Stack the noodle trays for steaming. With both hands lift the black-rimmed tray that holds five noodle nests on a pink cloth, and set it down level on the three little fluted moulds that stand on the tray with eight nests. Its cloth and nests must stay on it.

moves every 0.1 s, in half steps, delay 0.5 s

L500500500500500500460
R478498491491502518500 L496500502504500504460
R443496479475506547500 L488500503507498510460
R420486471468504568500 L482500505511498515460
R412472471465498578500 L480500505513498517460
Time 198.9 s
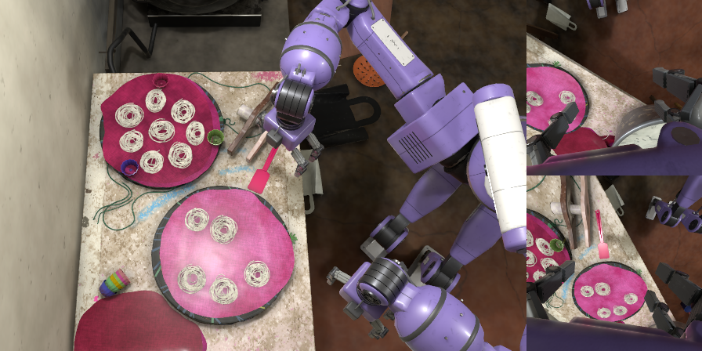C568 R529814395500600500574500432128e563769471 L568815302500600500574500432128e637766256

R416458469469490584500e558540545 L476500505513498517460
R422446469473480591500 L476500507513498519460
R436436470481470593500 L476498507515498521460
R454432469489462592500 L474500507517498521460
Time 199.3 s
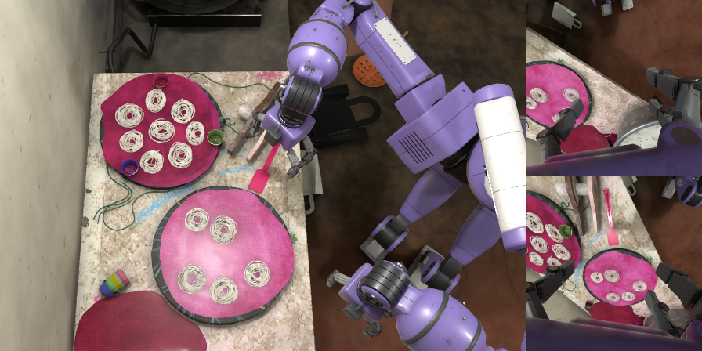C568 R521814392477597489571509430128e566771474 L566815303495600504574506433104e638767255

R472436466501454588500 L472500506517498521500
R488444465513450587500 L471502508519498521500
R502458466523448583500 L471500508519498523500
R512474467536446578500 L470500506519498523500
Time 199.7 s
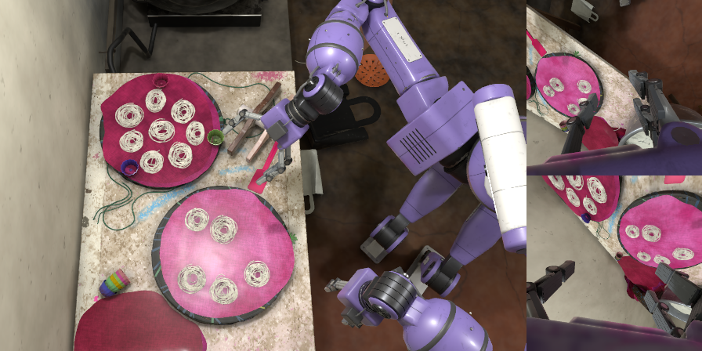C568 R502804386427559466563538432128e577780483 L561815304481597514573523436054e642771252

R516492471546448571500 L470500506519498523500
R517512477554452565500 L472502506519498523500e521530489
R513526483561458560500 L471502508519498523500e521532489
R507536490565466556500 L472500506519498521500
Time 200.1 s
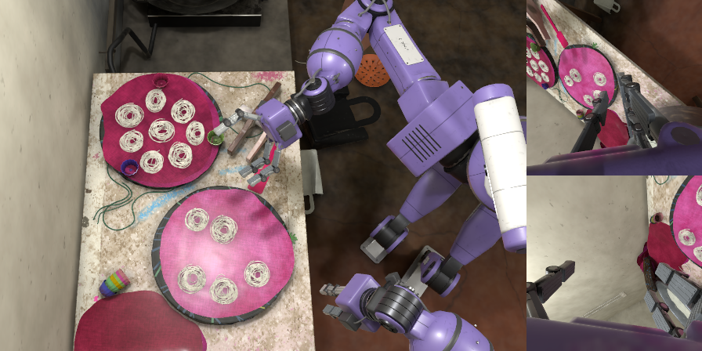C568 R497791378422509439544578455128e586797488 L554815306465590526568543441024e646777248

R500542500567472552500 L472502506519498521500
R492544508567480548500e488404471 L472500506519498523500
R485538511560486541500e488428473 L478502507515498519500
R483530513548492533500e491458481 L482500505513498515500
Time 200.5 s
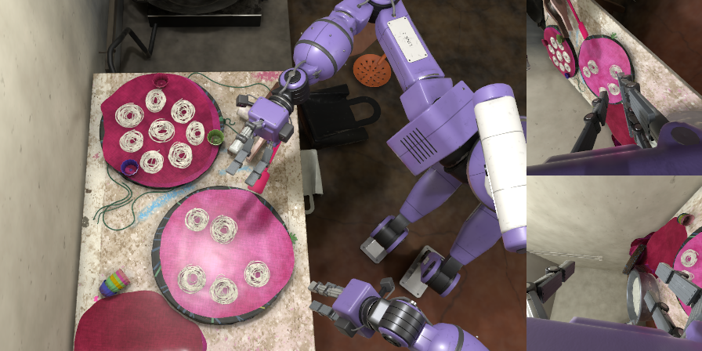C568 R500790372448503415504600501128e588788489 L548815307450578537560562450024e650785245

R483526517540496528500e496482492 L484500505511498513500
R479520519540496530500e496494496 L484500503511498513500
R477516521542498532500e494496496 L482500505511500515500
R473516520540498534500e494496496 L482502505511500515500
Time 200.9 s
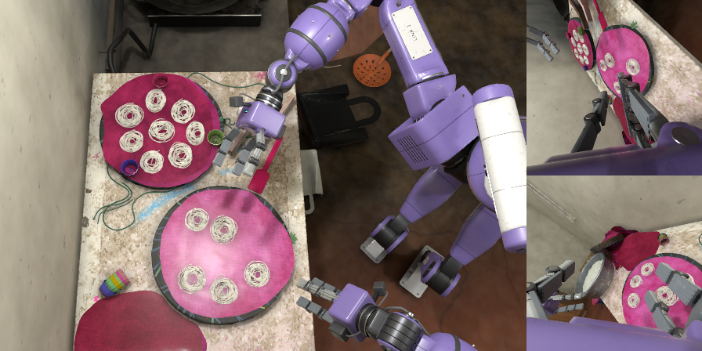C568 R499799373459530414463581546128e585766483 L541815309438563546549578460024e653794244

R473512520540498536500e494496496 L482502505513498515500
R475506519534498534500e494498498 L484502503511498513500
R485500509517500519500e496498498 L492500502506500506500
R496502504506500504500
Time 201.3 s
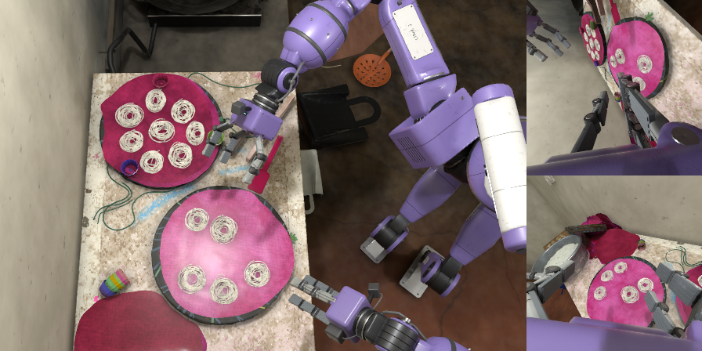C568 R495805376453546425444550566128e583760481 L538815310431552551541585468024e654800244

hold
hold
R500498500 L500498500
hold
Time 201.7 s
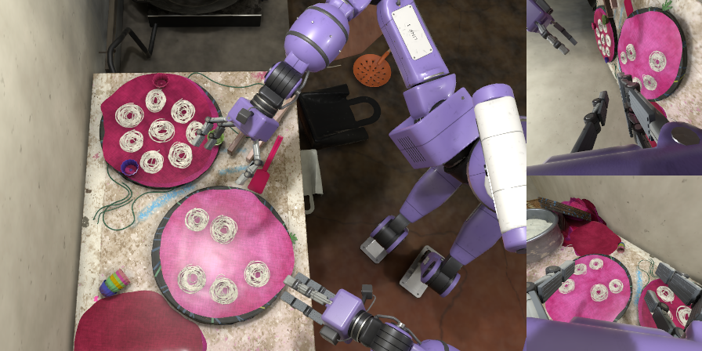C568 R489807380441551437435516574128e582760480 L534815311427541554533591476024e655807245

Re504504500 Le498506498
hold
R500498500e504514500 Le498508496
Re506520502 L500496500e496508496
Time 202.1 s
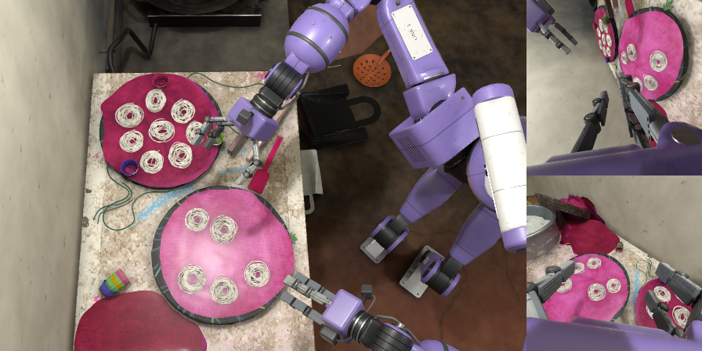C568 R489807381441552438435515574128e582760480 L534815311427541554533591476024e655808245

Re506524500 Le494512496
Re506526500 L500496500e494512494
Re506530500 Le492514494
Re506532500 Le492514494
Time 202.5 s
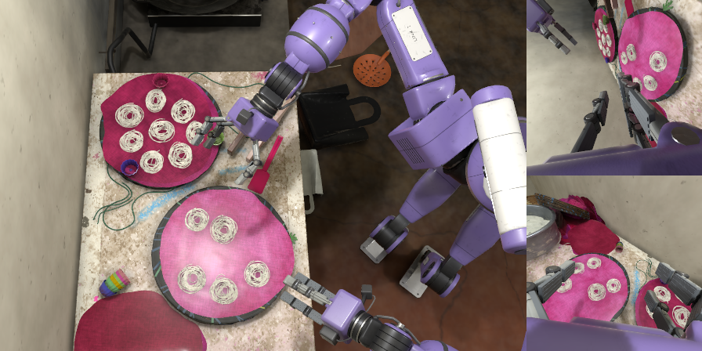C568 R489807381441552438435515574128e582761480 L534815311427541554533591476024e655809245

Re506534500 Le490516493
R500498500e506538498 Le490518491
Re506542498 Le488520491
Re504544496 L500498502e488522491
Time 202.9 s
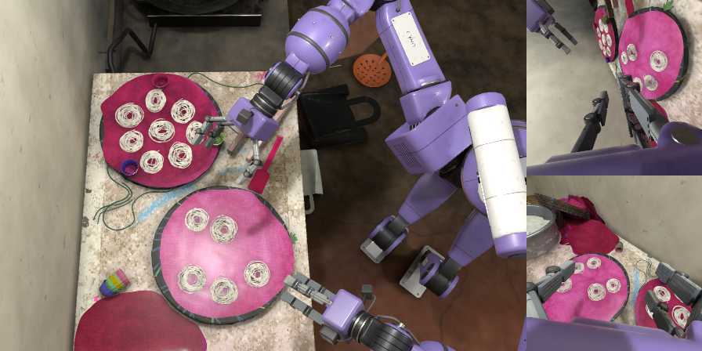C568 R489807381441552438435515574128e583766480 L534815311427541554533591476024e653811243

Re502546496 Le486522491
Re502546496 Le486522491
Re502544494 Le486522491
Re500544492 Le486522491
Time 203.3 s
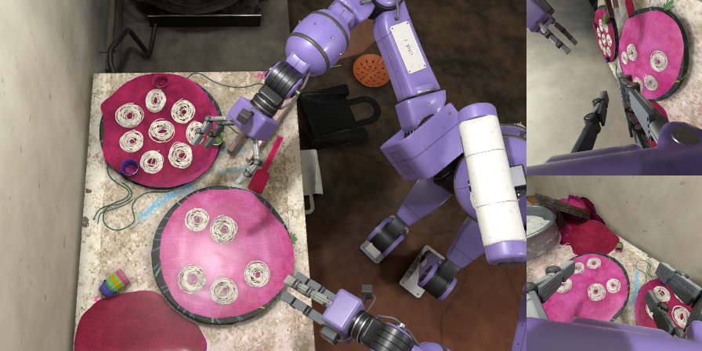C568 R489807381441552438435515574128e585773480 L534815311427541554533591476024e651815242

Re498544492 Le486524491
Re498542492 Le484524493
Re498542492 L500500500e484522493
Re497542490 Le484522493
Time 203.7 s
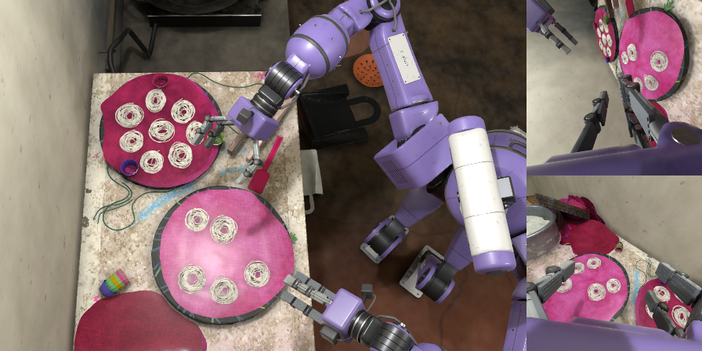C568 R489807381441552438435515574128e585783479 L534815311427541554533591476024e648820240

Re497540490 Le484524493
Re497538490 Le484522495
R500500500e495536490 Le484520495
Re495534490 Le486520495
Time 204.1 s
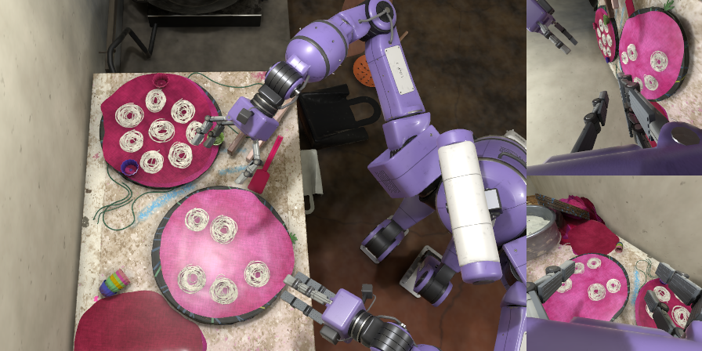C568 R490807381441552438435515574128e585792477 L534815311427541554533591476024e645825238

Re495532490 L500502500e486520495
Re495530490 Le486518497
Re495528490 Le488516497
R500502500e495526490 Le490514497
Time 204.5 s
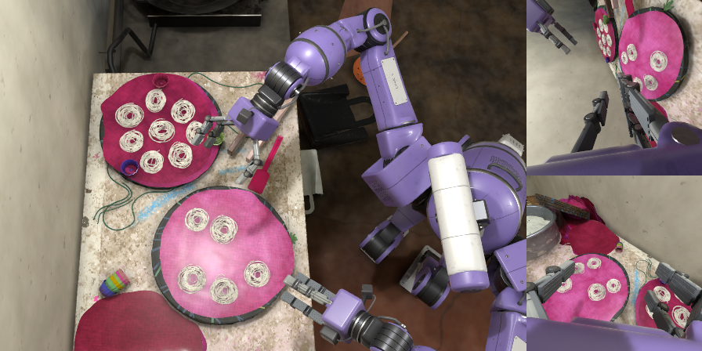C568 R490807381441552438435515574128e584801474 L534815311427541554533591476024e641830236

Re496520492 Le492512500
Re496514494 Le494510500
Re496510496 L500502500e496508500
R498502498e498508498 Le498506500
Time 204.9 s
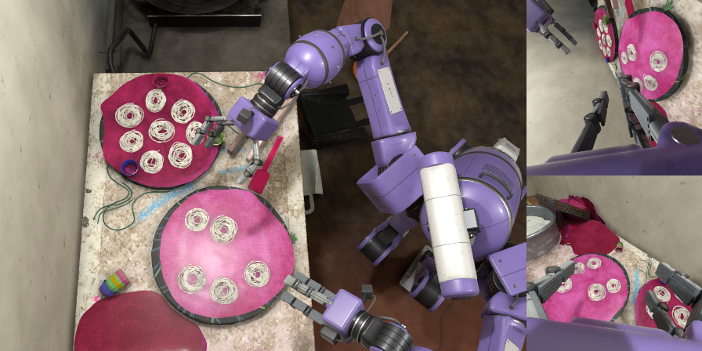C568 R490807381441552438435515574128e583808472 L534815311427541554533591476024e638834236

Re498506498
hold
hold
hold
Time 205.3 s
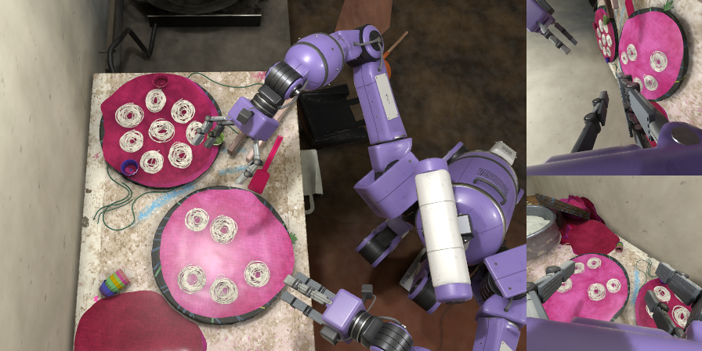C568 R490807381441552438435515574128e582813470 L534815311427541554533591476024e636836235

hold
R481506487e468516494 L498506500
R459512474e433532486 L496510500500502500500
R446528465e417546481 L494526500
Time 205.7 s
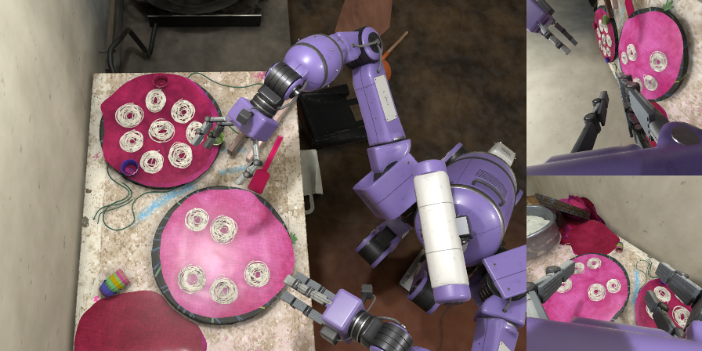C568 R489807381441552438435515574128e581814469 L534815311427541554533591476024e635837235

R442544461e417556479 L496538500
R438564458e421566477 L498556500500502502500
R436584456500502502500e441554481 L496576500
R438604454e467528486 L496592498502502500500
R444616459e481510489 L498600500
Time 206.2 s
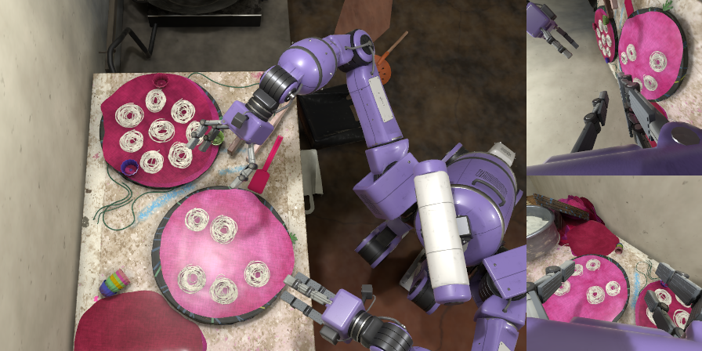C568 R485808378441552438435515574128e574817468 L534816311427541555533591475024e635838235

R448620465e483506489 L498604500500502500500
R456612471e481506487 L498596502500504500500
R475568485e490502493 L500558500
R494522498 L500518500
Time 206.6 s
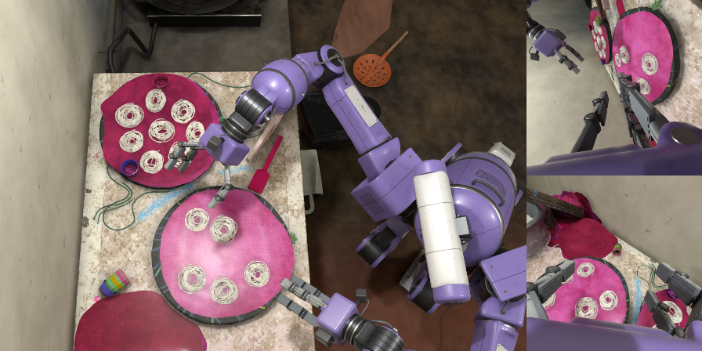C568 R471822369441552438435515574128e557830463 L533829311427541555532591475024e637845234

hold
hold
hold
hold
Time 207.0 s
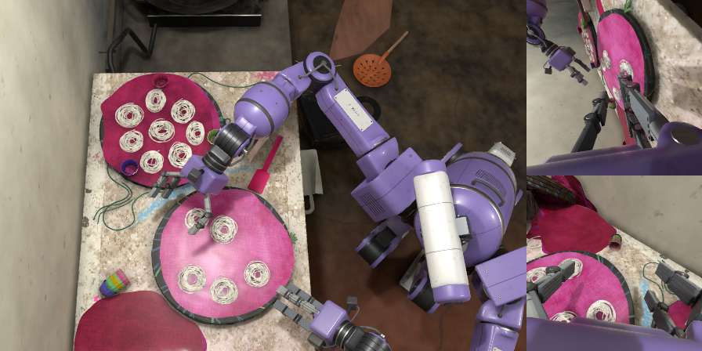C568 R460847360441552438435515574128e552832459 L532851311428540557531592475024e641859232

Le506478496
Le519448491
Le520430493
Le522426495
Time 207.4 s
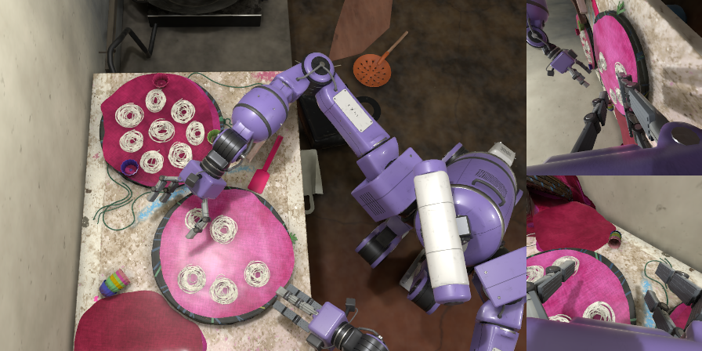C568 R459850360441551438435515575128e552832459 L532853311428540557531592475024e641860232

Le518426501
Le518430503
Le512434507
Re500500500 Le511436511
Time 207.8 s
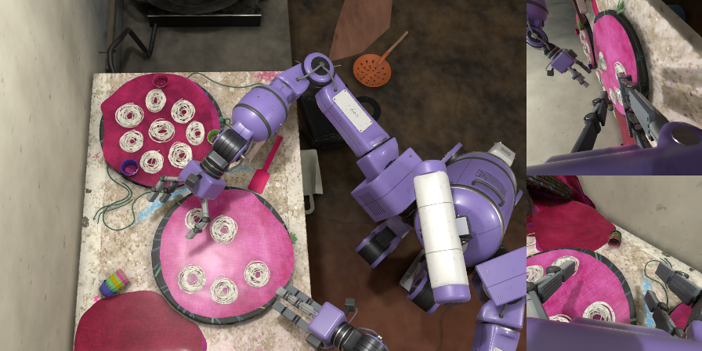C568 R459850360441551438435515575128e552832459 L532853311428540557531592475024e643854231

Le507442512
Le507442514
Le507452512
hold
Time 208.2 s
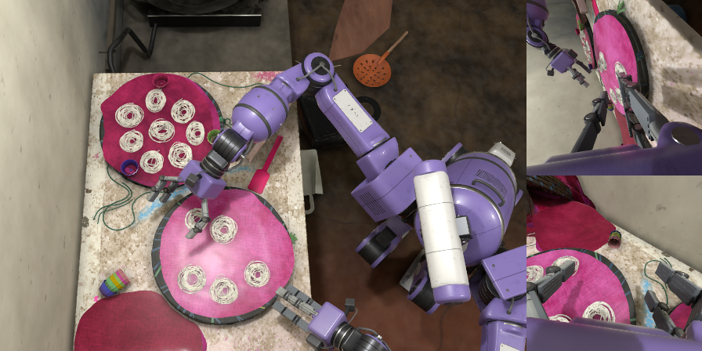C568 R459850360441551438435515575128e552832459 L532853311428540557531592475024e647838231

hold
hold
R500520502 L500522500
R500542502 L500542502
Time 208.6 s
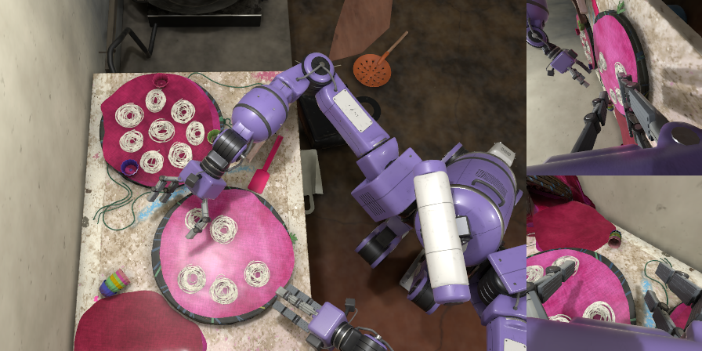C568 R459850360441551438435515575128e552832459 L532853311428540557531592475024e649825233

R500552498 L500552502
R502550498 L500550502
R502540500 L500542502
R502530498e502494500 L498530502
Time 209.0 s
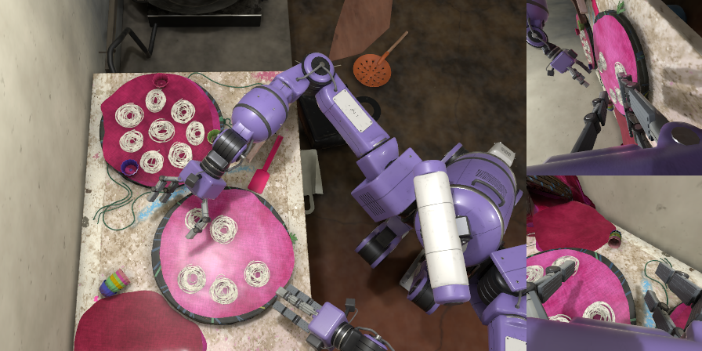C568 R459850360441551438435515575128e552832459 L532853311428540557531592475024e650823234

R506518494 L494518506
R511508491 L490508507
R511502491 L488502507
R511500491 L490500507
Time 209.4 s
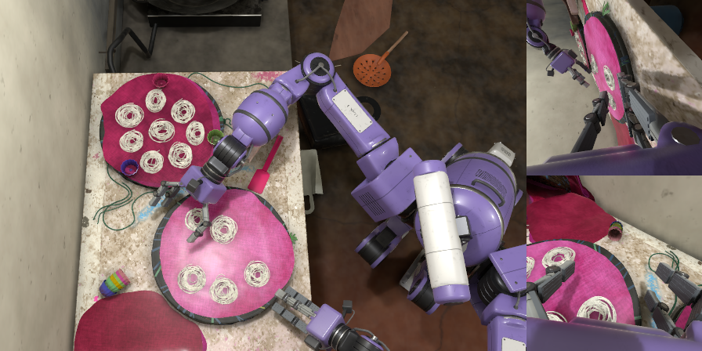C568 R459860360441551438435515575128e552833460 L532863311428540557531592475024e648826234

R511500487 L489498511500500500500
R513498485 L487498513
R513494485 L489496513
R511488485 L491490514
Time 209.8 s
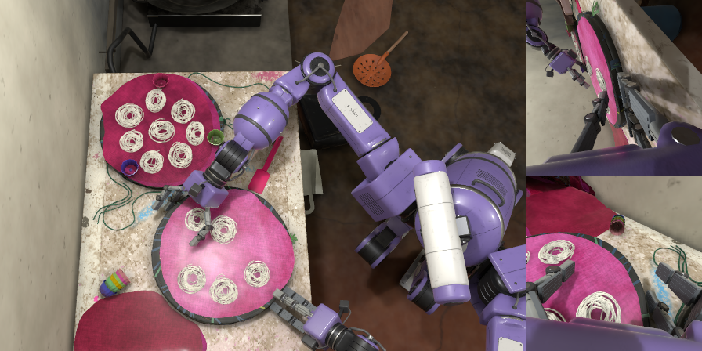C568 R460865359440551438435515575128e553832460 L531868312429540557531592475024e646827234

R511478485 L491476516
R511466487 L491464516
R513456487 L493454516
R511456487 L493454516
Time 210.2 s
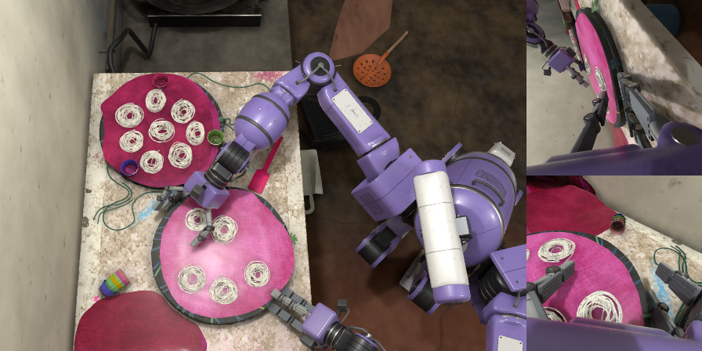C568 R461865359440551439435512575128e553832460 L530868312428541556533591475025e645824235

R511472487 L493468516
hold
L491496514
hold
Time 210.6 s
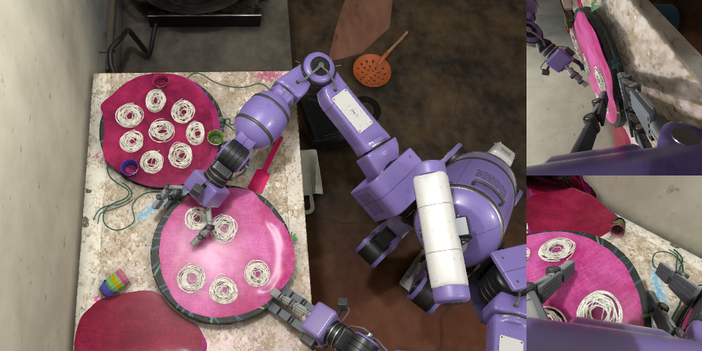C568 R461861359440552439434512574128e553832460 L530864312428542555534591475025e645822236

hold
R511478487e498492496 L491478514e490500503
R509458488e498490496 L491458518
R506448502 L484446527
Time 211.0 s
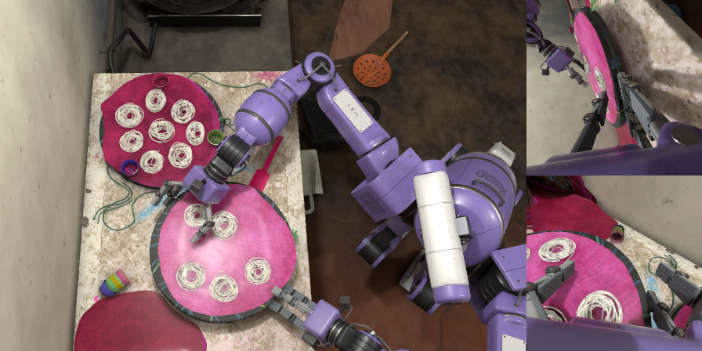C568 R461855359440552439434512574128e553832460 L530858312428542555534591474025e646821236

R497446518494504496500 L476444541502506504500
R486458539494506496500 L464458562502508504500e443506519
R479474559496506496500 L454472577504508504500e423520524
R474486573496506496500 L447486589504508504500e414524529
R471494579494506496500 L444492595504508504500e408520541
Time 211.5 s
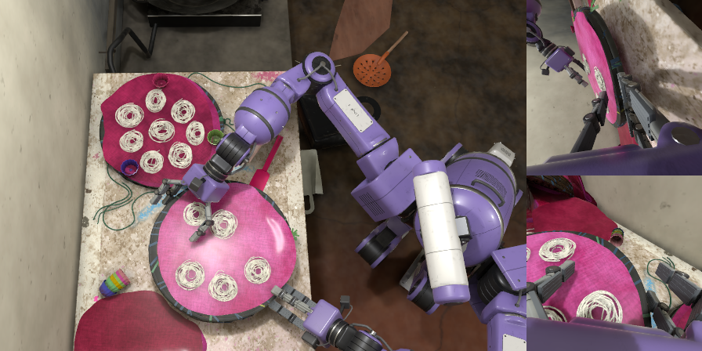C568 R461851359440551439434512574128e553831460 L530854312428542556534591474025e647819236

R469498580494508496500 L444494597504510504500e413508549
R469500578496508496500 L444496597504510504500e417504555
R469498578496508496500 L444496595504508506500
R469498578496508496500 L444496597504508506500
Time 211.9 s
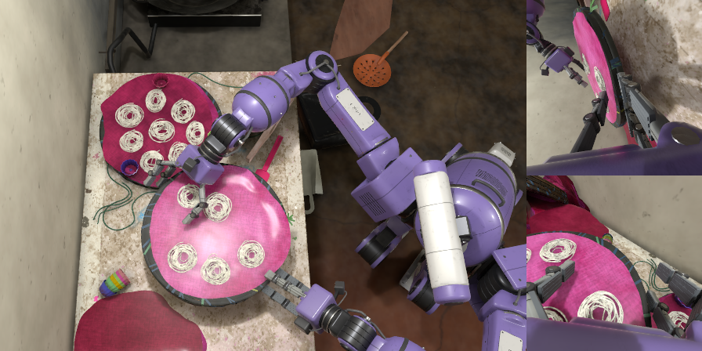C568 R456843370439551440436512576128e554833462 L524846322430543557533591473026e638818240

R467498578496508496500 L444496597504510504500
R468498576496508496500 L444496597504510504500
R468496576498508498500 L444500597506508504500
R468494576500508498500 L446500599508508504500e434530576
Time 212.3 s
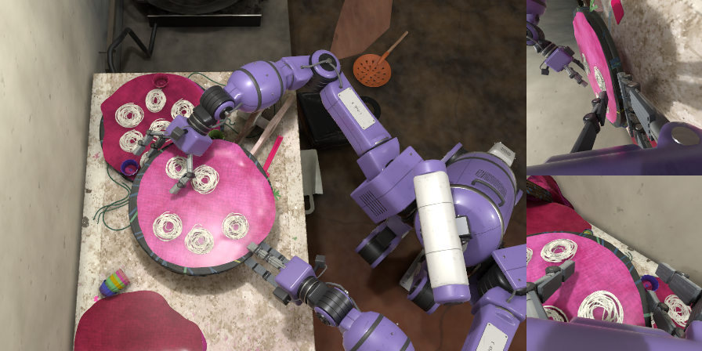C568 R447842390436551442439513578128e557836465 L513845339433543560532590472026e621818250

R468494576500508498500 L446504599510510505500e438542577
R468492572500508498500 L446504595510510507500
R468492566500508496500 L451504589508508506500
R471494556500508496500 L455502584510506505500
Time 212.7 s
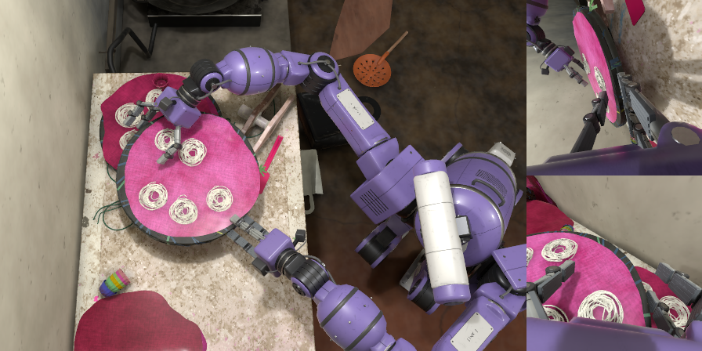C568 R439843411434552445443513581128e556840464 L501845357435543563531590470026e606820263

R475498549500508498500 L460506576510506505500
R480504537 L468510568508506506500
R487514519498504498500 L479520553506506506500
R494520502 L486524537506506504500
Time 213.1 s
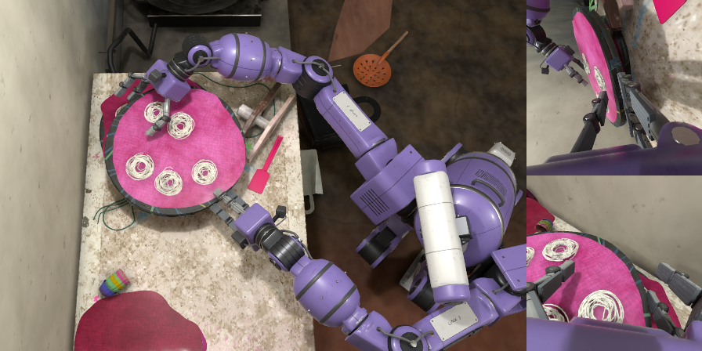C568 R430842432431552450446509584128e551840461 L490847375438540567529592472026e593827279

R499514490 L493514526
hold
L501496520
hold
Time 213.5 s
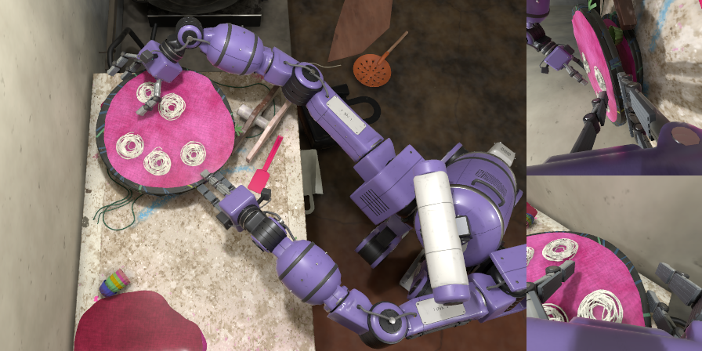C568 R424842447430554453449507585128e544837454 L482849387439538570528592474026e586834293

hold
R501504484492502500500 L497510522504504508500
R501514486492502504500 L495522524501504510500
R501520488 L495524526502504508500
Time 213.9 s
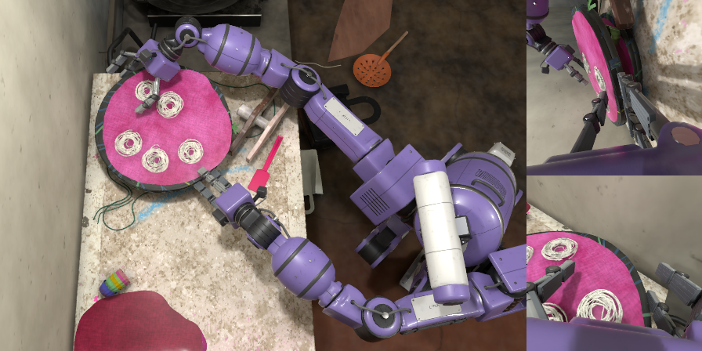C568 R423846449429554454449506586128e543839453 L480853390440537571527593474026e584837295

R501516486 L497518526
R503508488 L500510528
R504502494 L500502532
R504500498 L500498538
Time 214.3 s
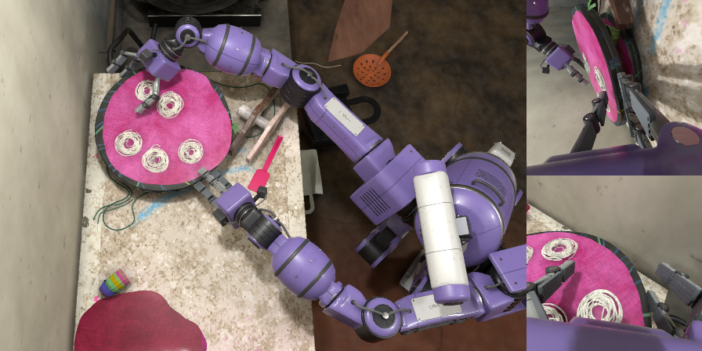C568 R423846449428553454449506586128e544839454 L480854390439536570526593474026e584838295

R502500498492500498500 L498498536502504502500
R500510492490500495500 L498498532500504502500
R499518488490502491500 L501500526498504504500
R499518482488502491500 L501502522496504504500
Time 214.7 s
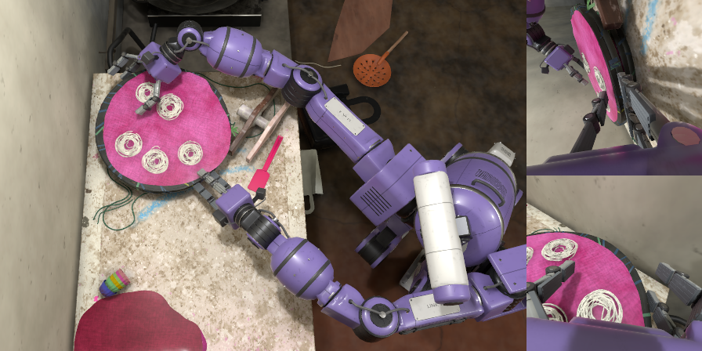C568 R422851451427551454449505586128e545842456 L479859391438536570524593473026e584840296

R501518480488502491500 L499502520496504502500
hold
R501500480 L501500520
R501496480
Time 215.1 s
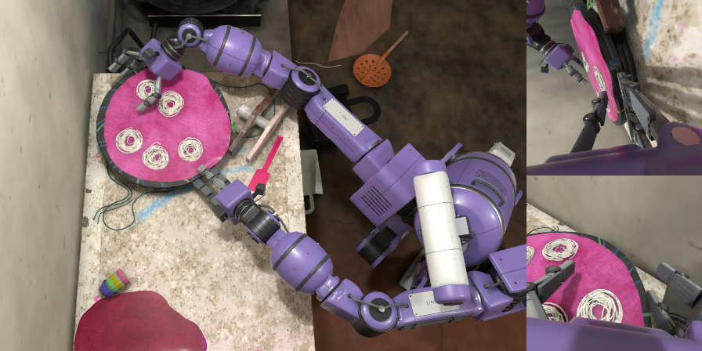C568 R422853454428551453449507586128e544843454 L479859394438538569525593472026e583839299

hold
hold
R499496486 L503500516
R494496492 L507500512
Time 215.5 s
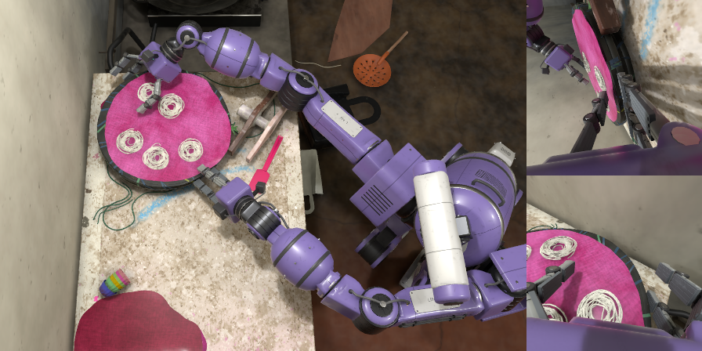C568 R422857454429551452450511586128e542844453 L479860394438541567525591467025e583837300

R492494502 L510498503
R497492512 L517496491
R509478517 L524488473
R521460517e504490504 L532478464500502500500e519472449
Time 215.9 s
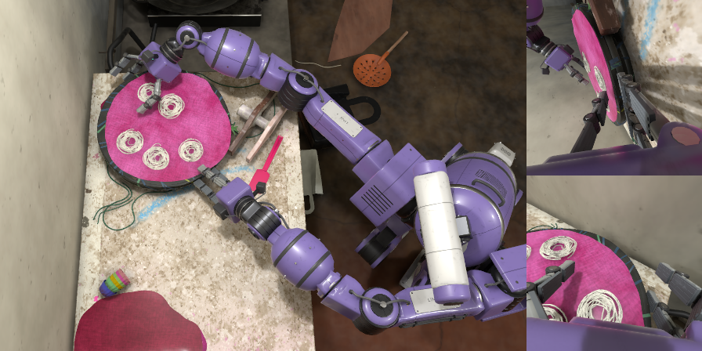C568 R422857454429552452450511586128e542844453 L480860394438541567525591467025e583836300

R531440518e523472519 L539464456e525460443
R537430516 L541454450
R544422505 L545448450
R543422492 L541452454
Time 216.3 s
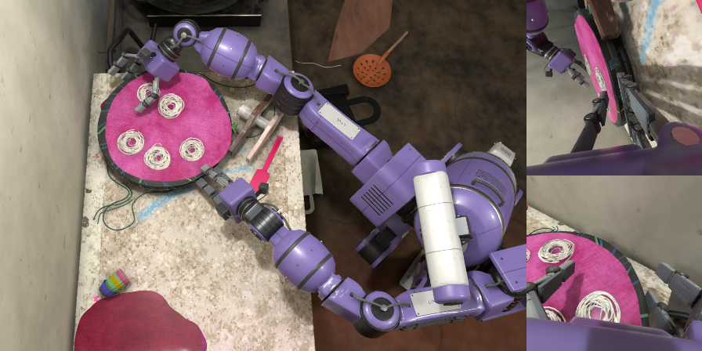C568 R421856455430551451450513586128e539842449 L482859394439540568524592468024e584836297

R535436488 L530462466
R525452487 L519474475
R510474493 L509490488
hold
